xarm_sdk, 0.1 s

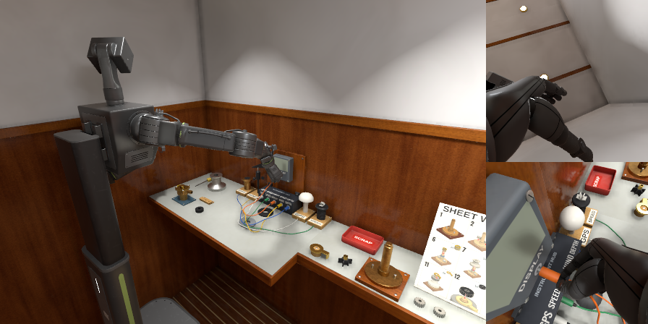R 638 -345 175, 53 39 -75, -7 -86 -50, 0, tips 12 30 104, 14 46 106, 6 37 56, -8 34 51, -17 33 46. L 351 200 488, 52 50 70, 6 79 -61, 81, tips 13 10 103, 18 -89 104, 3 -90 105, -11 -90 102, -24 -88 86. Base. Camera -415 -1002 731, 72 60 -35, 63 -78 -3
right.set_servo_cartesian([638.3, -345.5, 175.1, -146.4, -25.5, -20.5])
right.set_gripper_position(0)
right.move_thumb(11.6, 30.1, 104.1)
right.move_index(13.5, 45.9, 106.2)
right.move_middle(5.6, 36.8, 56.3)
right.move_ring(-8.0, 34.0, 50.8)
right.move_little(-17.4, 33.3, 45.8)
left.set_servo_cartesian([351.5, 199.8, 488.1, -41.3, 22.1, -23.0])
left.set_gripper_position(850)
left.move_thumb(12.7, 10.3, 103.3)
left.move_index(17.8, -89.0, 104.3)
left.move_middle(3.3, -89.5, 105.3)
left.move_ring(-10.6, -90.1, 102.1)
left.move_little(-23.6, -87.9, 85.7)
base.move(0.0, 0.0, 0.0)

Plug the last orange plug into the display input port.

right.set_servo_cartesian([651.0, -344.0, 178.8, -146.3, -25.8, -20.4])
right.move_thumb(13.6, 40.1, 101.1)
right.move_index(15.6, 34.4, 102.1)
right.move_middle(5.6, 36.8, 54.2)
right.move_ring(-8.0, 34.0, 49.3)
right.move_little(-17.3, 32.9, 44.9)
left.set_servo_cartesian([351.5, 200.0, 488.0, -41.4, 22.1, -23.0])
base.move(-0.1, 0.0, 0.0)
